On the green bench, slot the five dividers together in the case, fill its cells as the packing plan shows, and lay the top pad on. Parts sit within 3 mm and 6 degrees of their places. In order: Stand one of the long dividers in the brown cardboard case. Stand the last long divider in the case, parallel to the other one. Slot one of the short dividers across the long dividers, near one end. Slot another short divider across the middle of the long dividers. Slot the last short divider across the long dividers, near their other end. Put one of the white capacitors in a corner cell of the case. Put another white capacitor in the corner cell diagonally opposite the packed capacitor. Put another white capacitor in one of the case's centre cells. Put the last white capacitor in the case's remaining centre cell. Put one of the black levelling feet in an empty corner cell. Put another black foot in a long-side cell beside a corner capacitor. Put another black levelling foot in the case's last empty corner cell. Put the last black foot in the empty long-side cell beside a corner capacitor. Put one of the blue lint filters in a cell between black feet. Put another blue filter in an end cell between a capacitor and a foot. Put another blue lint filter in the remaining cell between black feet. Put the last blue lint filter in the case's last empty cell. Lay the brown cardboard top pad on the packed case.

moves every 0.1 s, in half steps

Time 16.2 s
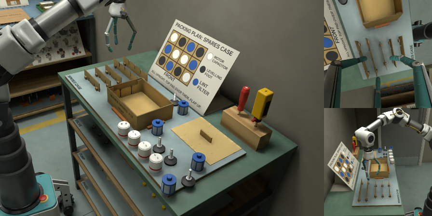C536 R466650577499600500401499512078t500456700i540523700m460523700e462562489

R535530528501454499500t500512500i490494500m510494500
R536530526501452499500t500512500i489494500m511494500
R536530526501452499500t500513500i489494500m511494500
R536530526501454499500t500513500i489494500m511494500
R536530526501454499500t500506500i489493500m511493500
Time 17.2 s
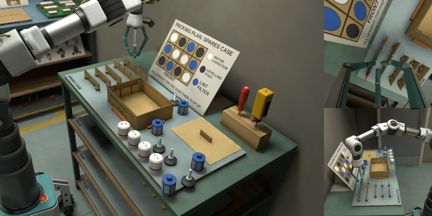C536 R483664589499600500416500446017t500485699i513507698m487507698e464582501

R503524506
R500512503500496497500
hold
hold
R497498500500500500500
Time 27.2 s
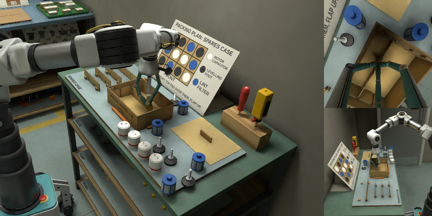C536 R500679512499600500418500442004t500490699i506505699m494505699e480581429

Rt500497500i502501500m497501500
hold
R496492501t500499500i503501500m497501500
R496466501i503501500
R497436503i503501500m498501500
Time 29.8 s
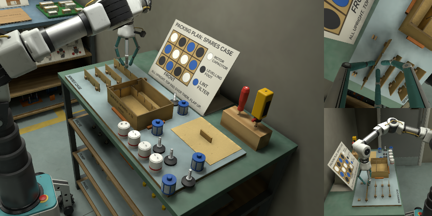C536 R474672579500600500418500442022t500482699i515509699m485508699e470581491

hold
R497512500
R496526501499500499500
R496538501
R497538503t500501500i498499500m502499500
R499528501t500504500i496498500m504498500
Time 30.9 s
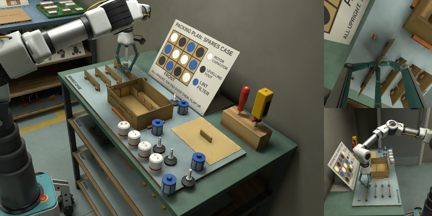C536 R473681579500600500418500442008t500488699i508505699m492505699e471585493

Rt500503500i496497500m504498500
Rt500504500i496497500m504498500
Rt500499500i496497500m504497500
Rt500504498i494496497m506496497
Rt500511495i485491492m515491492
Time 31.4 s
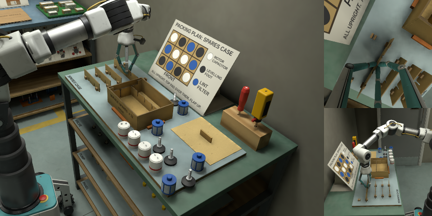C536 R473681579500600500418500442001t500490699i505502700m495503700e471585493

Rt500519493i477487488m523487488
Rt500518493i477487488m523487488
hold
hold
R497470500
R497438500
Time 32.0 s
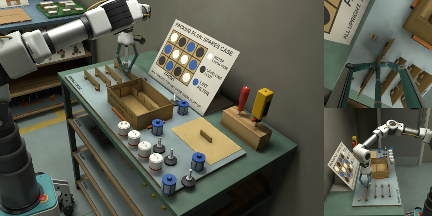C536 R473680579500600500418500442000t500492698i504502699m496502699e471584492

R499404499
R500392489
R506404461e502448456
R513430427e514450428
R519460398497500500500
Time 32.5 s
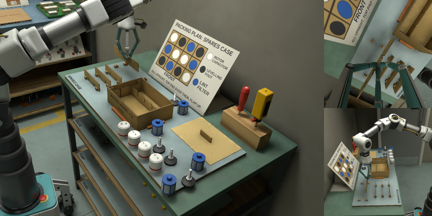C536 R475660573501600500418501442000t500492698i504502699m496502699e470573484

R522480384
R523494380
R523496380497500500500
R523496380
R525496382496500499500
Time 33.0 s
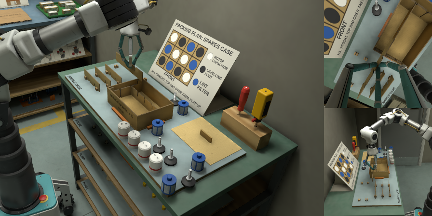C536 R481657546501600499418500443000t500492698i504502699m496502699e476568459

R522496382e505496393
R522496382e499498392
R522496382497500500500e495502391
R525496382497500500500e491506392
R523496386e488512395
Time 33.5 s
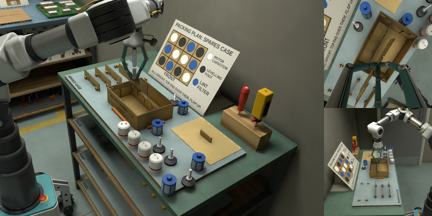C536 R487657519502600498418500443000t500492698i504502699m496502699e476568434

R520498394496500499500
R514504420
R508510448
R502508476
hold
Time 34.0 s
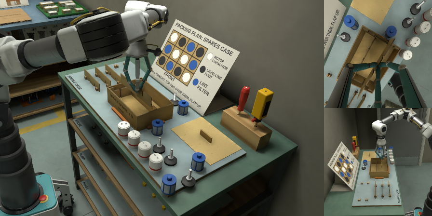C536 R490659502502600497418500443000t500492698i504502699m496502699e473571418

hold
hold
hold
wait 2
R494506506
R491512511
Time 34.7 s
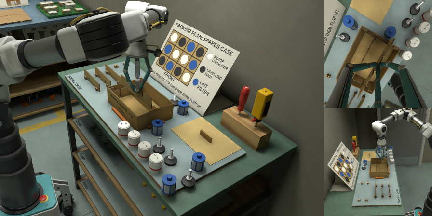C536 R490659502502600496418500443000t500492698i504502699m496502699e473571419

R490516513
R491514511
R491510508
R491506506
R494504503503498503500
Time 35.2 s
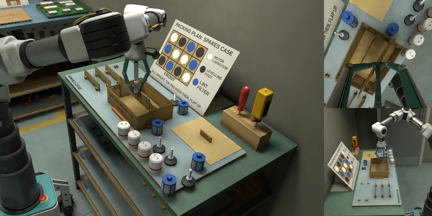C536 R489662504502600496418500443000t500492698i504502699m496502699e474572421

R497504500506498503500
R500506497506500503500
R500506497506500503500
R499506499
R499506501
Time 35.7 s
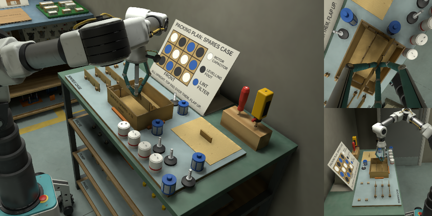C536 R489664504500600500419500442000t500492698i504502699m496502699e475574418

R496508501
R496508501
hold
R497502500
hold
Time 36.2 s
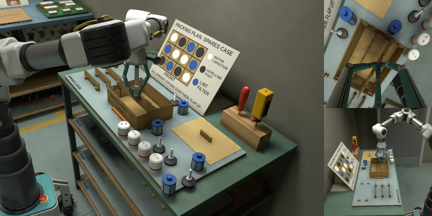C536 R489666504500600500419500442000t500492698i504502699m496502699e475575418

hold
hold
R499502501
R499510501
R499522501
R497532503
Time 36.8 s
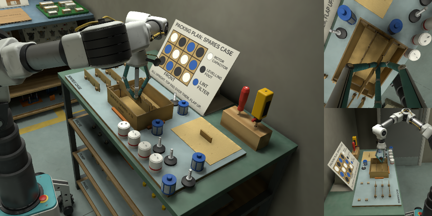C536 R489668504500600500419500442000t500492698i504502699m496502699e475576418

R496550501e508518506
R496560501
R497552500
R499532501
R497514500
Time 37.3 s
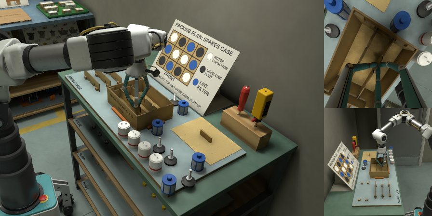C536 R489679504499600500419499442000t500492698i504502699m496502699e477579420

hold
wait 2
Rt500513496i483490492m517490492
Rt500504499i494497498m506497498
Rt500499500i501500500m499500500
Rt500499500i501501500m499501500
